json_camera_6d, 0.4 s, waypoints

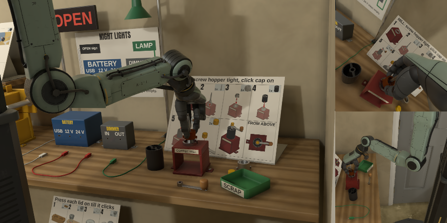R 70 61 1157, 8 96 26, 38 -27 89, 28, tips 19 31 148, 31 77 150, 7 79 149, -14 48 73. Camera 494, -8 -96 -25
{"arm": {"position": [0.070, 0.061, 1.157], "rotation": [-0.923, -0.027, 0.383, 0.376, -0.266, 0.887], "gripper": 0.028, "thumb": [0.019, 0.031, 0.148], "index": [0.031, 0.077, 0.150], "middle": [0.007, 0.079, 0.149], "ring": [-0.014, 0.048, 0.073]}}

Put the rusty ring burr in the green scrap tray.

{"arm": {"position": [0.065, 0.013, 1.145], "rotation": [-0.926, -0.027, 0.377, 0.370, -0.261, 0.892], "gripper": 0.013, "thumb": [0.024, 0.068, 0.135], "index": [0.028, 0.057, 0.142], "middle": [0.007, 0.063, 0.142], "ring": [-0.014, 0.050, 0.068]}}
